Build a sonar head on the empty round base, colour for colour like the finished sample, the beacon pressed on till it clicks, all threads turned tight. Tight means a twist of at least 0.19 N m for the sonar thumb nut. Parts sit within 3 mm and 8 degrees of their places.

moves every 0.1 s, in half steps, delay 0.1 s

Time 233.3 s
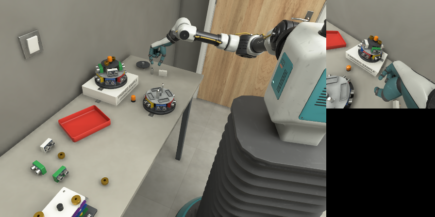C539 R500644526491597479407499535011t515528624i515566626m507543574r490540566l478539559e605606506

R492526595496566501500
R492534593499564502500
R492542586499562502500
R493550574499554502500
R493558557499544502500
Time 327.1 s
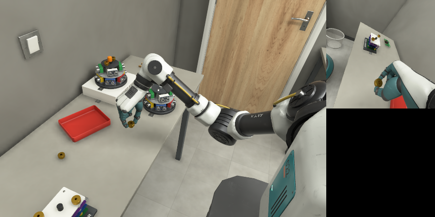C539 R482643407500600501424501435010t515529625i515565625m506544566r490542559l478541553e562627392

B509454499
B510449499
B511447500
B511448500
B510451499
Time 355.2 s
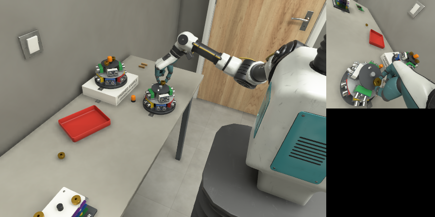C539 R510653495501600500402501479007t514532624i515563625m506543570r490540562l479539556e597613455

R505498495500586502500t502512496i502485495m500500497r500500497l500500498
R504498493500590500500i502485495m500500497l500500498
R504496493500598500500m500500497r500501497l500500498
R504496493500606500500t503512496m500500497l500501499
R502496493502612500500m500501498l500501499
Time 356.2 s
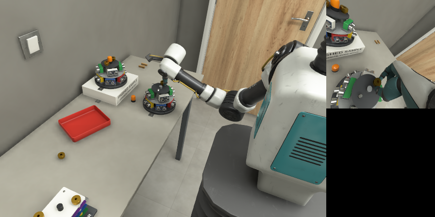C539 R512653493499600500497500600007t514532623i515562625m507545563r490542556l478542551e577636429

hold
hold
R499496496500498500500t502508498i502491497
R497496497500488500500t500501500i500498500r500499500
R498496500500450500500t500498500i500502500
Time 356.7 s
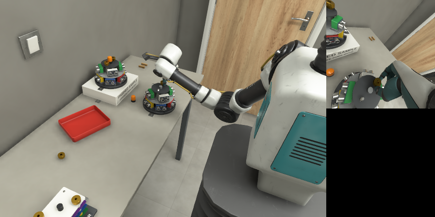C539 R512653493500600500505500600007t514532623i515562625m507545563r490543556l478542551e574636428

R499496502500412500500t500496500i500503500
R499496504500392500500
R499496502500388500500i500502500
R498496500500390500500i500501500
R496496499500394502500t500499500i500501500m500499503r500499502l500499501
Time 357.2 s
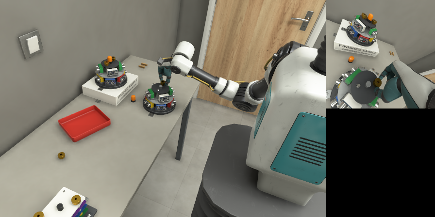C539 R512653494501600500437501578013t514527624i515566625m507545563r490542556l478542551e596628441

R494494499499402502500t501498500i500502500m500499507r500499504l501498505
R494494499499410502500t501498501m500498507l500499504
R496494501499416502500m500500505l500499503
R496496501500416500500m500500504r500499505l500500502
R496496499500414500500m500501503
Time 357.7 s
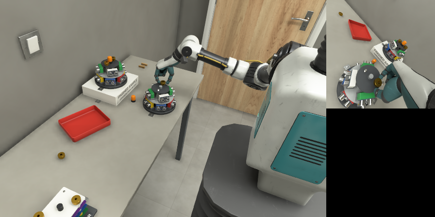C539 R511653494501600500400501504015t515525624i515568625m507543570r490541560l478540555e602613454

R495496495500408500500r500499504l501500502
R495496495500402500500m500500502r500500502
R494496493500414502500t500499500r500500502l500500502
R496496493498448500500
R501496496500482500500
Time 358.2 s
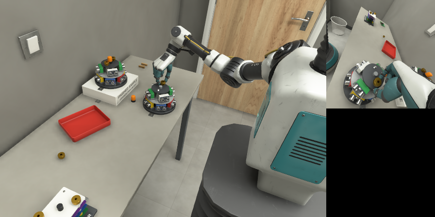C539 R509653494500600500427500431016t515525624i515569625m507543574r490540565l479540558e577612455

Rl501500501
hold
Rl500499501
Rl500499501
Rt500505500i500492500
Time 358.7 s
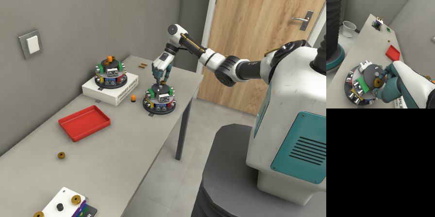C539 R509653494499600500433499426016t515524624i515569625m507543574r490540566l479540559e574611454

R501496498500504500500i500491500
R503496497500506500500t500505500i500496500
R503496497502506500500t500505500i500499500
R503496497502506500500
R501496498500506500500t501503499i501494499l500500499
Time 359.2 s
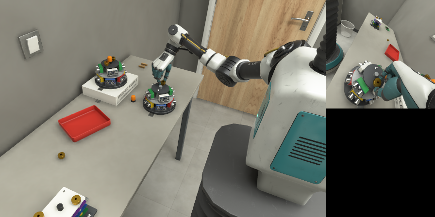C539 R509653494500600500431500428009t515530625i515563626m507543574r490540566l479539560e576611455

R501496498500520500500t502507498i502489497m500500497r500500497l501500497
R504498499500556500500t502508497i502488496
R508498500500584500500t501510497i501489497m500500497r500500497l501501497
R510496498500592500500t501512497i501488497m500500497r500500497l501500497
R508496498500590500500t502513497i502486496m500500497r500500497l500500498
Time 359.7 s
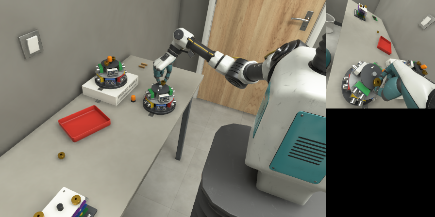C539 R509653495500600500410501456006t515531624i515561625m507543571r490540563l479539557e589613455

R505496497500588502500t503514496i503482494m500500497r500500497l500500498
R505496495500586502500t503515495i503480493m500500497r500500497l500500498
R504496493500588500500i503481493m500500497l500501498
R504496493500594500500t503514496i503482494m500500497r500501498l500501498
R504496493500602500500i503483494m500500497
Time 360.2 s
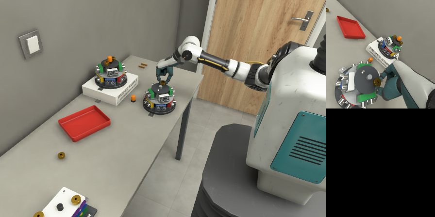C539 R511653495500600500405500532005t514532624i515561626m507544566r491540559l479540553e605616452

R504496491502608500500
R502496491502612500500m500501498r499501499l500501499
R502496489500612500500
R500496490500612498500
R498496490501578498500r500501499
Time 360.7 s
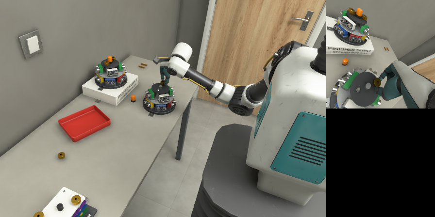C539 R512653494499600500471500596006t514532624i515561626m507544563r490541557l478541551e586634434

R498496492501536498500t503514496
Rt504513496i503484495r500502499
R499496496
hold
R497496497500498500500t502508498i501490497
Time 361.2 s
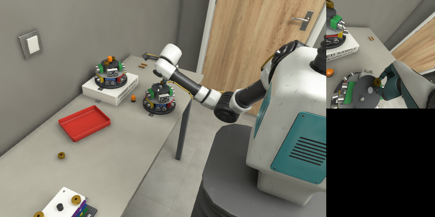C539 R512653493500600500506500600006t514532624i516561626m507545563r490543556l478541551e574636428

R497496497500496500500t500501500i500498500r500499500
R497496497500478500500t500498500i500502500
R498498500500438500500t500496500i500503500
R499498502500404500500t501493500i500507499m500500502r500500501l500499501
R499496504500390500500t501493500r500499502l501498503
